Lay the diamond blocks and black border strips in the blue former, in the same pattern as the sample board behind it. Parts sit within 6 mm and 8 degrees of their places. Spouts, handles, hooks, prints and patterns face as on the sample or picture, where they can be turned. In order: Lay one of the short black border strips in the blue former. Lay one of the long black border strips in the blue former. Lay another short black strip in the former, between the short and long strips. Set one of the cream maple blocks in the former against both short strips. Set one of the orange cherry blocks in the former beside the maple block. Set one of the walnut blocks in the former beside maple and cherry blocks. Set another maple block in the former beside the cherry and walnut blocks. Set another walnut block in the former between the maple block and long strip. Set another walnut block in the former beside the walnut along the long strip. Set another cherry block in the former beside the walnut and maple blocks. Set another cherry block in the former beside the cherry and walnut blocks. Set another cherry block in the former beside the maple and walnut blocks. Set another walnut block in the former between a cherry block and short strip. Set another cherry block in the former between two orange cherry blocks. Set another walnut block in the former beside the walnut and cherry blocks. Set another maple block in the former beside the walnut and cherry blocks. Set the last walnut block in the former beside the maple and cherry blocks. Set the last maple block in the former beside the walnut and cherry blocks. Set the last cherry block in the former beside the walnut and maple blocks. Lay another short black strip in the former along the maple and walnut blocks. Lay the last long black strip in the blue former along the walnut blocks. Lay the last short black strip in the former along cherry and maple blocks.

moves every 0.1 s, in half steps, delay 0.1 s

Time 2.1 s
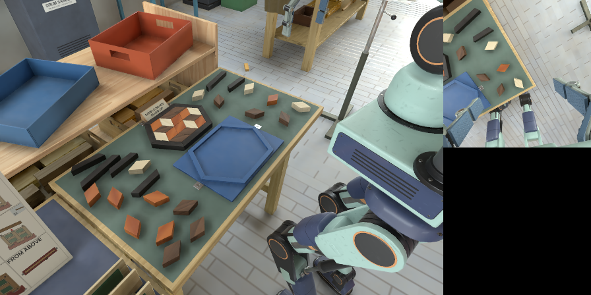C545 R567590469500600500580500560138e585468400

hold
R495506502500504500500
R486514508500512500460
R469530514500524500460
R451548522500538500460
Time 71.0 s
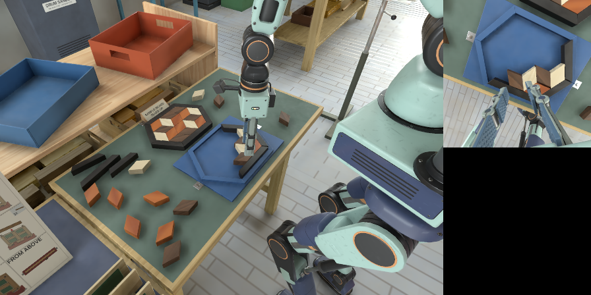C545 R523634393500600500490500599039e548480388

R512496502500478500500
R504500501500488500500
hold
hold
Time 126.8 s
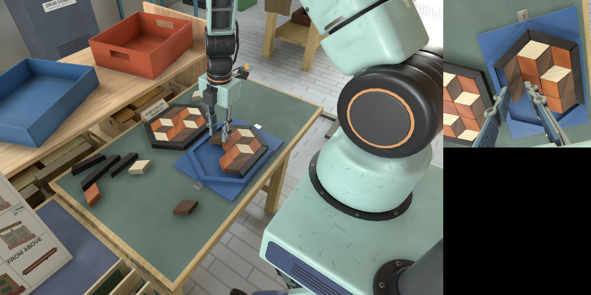C545 R503643411500600500579500439033e511494375

R498504499500500500510
R498502499500500500506
hold
hold
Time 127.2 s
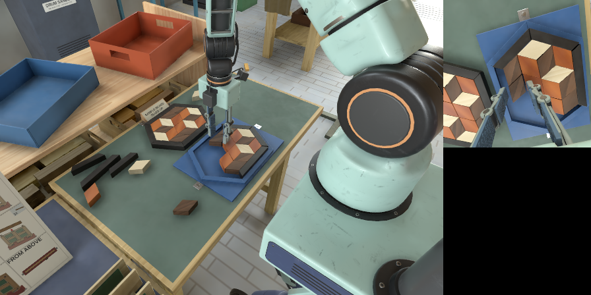C545 R503643411500600500579500439039e510494375

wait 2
R499492504
R498484512500498500510
R492478533500492500500
R483480556500488500500
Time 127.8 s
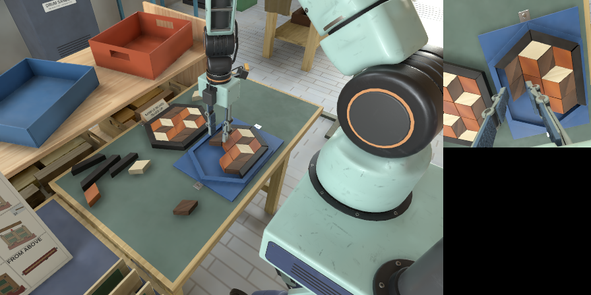C545 R502641413500600500580500440044e511493374

R474488586500482500500
R469496610500476500500
R465502626500474500500
R463502631502474501500
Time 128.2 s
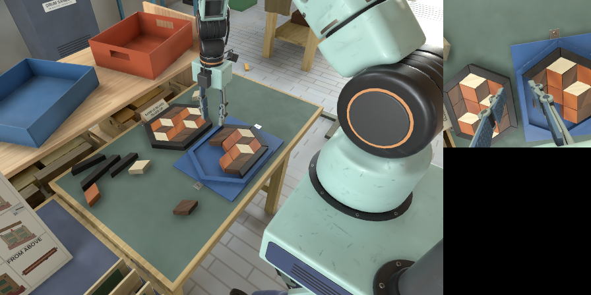C545 R497639433500600499588499453049e510502381

R462502635501472503500
R464502630501474503500
R469500616504476501500
R471500598504480501500
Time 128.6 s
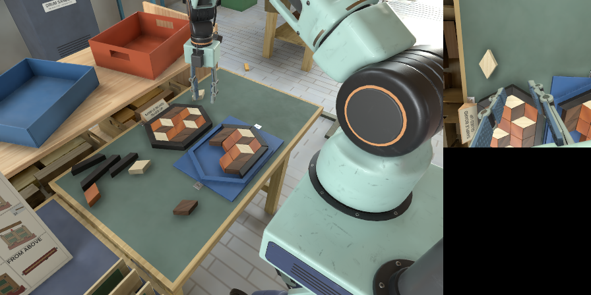C545 R489639460501600499596499471049e511522393

R480500569503486503500
R486500542503492503500
R493498519
hold
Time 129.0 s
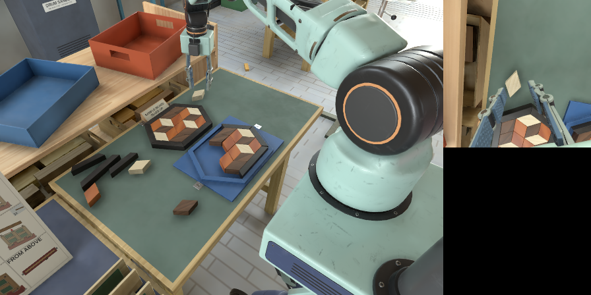C545 R485639473500600500598500481049e513534398

R499500502
hold
hold
R496510499
